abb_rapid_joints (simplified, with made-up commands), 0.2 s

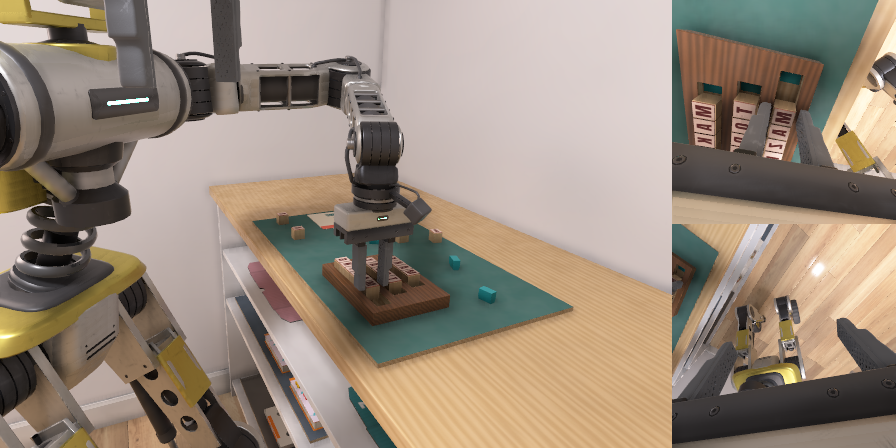R joints 150 44 -108 112 -42 98 -115, 301 -163 361, 0 0 -100, 0 -100 0, 110. L joints 94 41 -106 112 -93 77 21, 396 143 53, 0 0 -100, -77 -63 0, 30. Torso joints 366. Base. Camera 499 -483 365, -24 91 -33, 97 26 2
T_ROB_R: MoveAbsJ [149.8,43.8,-108.0,112.4,-42.1,98.2,-114.7], v10, fine, tool0;
T_ROB_R: g_MoveTo 110.0;
T_ROB_L: MoveAbsJ [93.7,40.9,-105.7,112.4,-92.6,76.5,20.7], v10, fine, tool0;
T_ROB_L: g_MoveTo 29.8;
Set_torso [366.0];
Set_base [0.0,0.0,0.0];

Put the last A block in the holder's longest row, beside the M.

T_ROB_L: MoveAbsJ [95.2,42.2,-104.6,112.8,-90.7,78.1,20.9], v100, fine, tool0;
